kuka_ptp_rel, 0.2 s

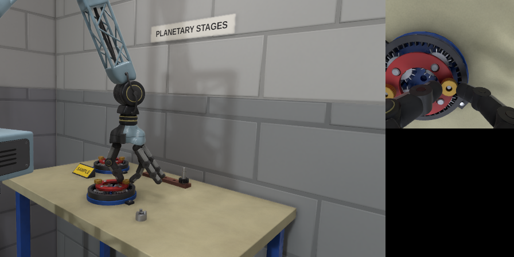R joints -9 36 -21 124 30 25 38, 581 -76 71, 0 0 -100, 28 -96 0, 18, tips 0 -22 176, 30 114 166, 0 19 178, -30 111 168. Torso joints 583. Base. Camera -239 -569 348, 94 31 -11, 32 -95 5

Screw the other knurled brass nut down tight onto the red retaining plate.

PTP_REL {A1 -5.03, A2 1.34, A3 -6.15, A4 0.09, A5 7.99, A6 2.15, A7 15.35}
GRIP(1.9)
SET_torso({t1 -1.3})
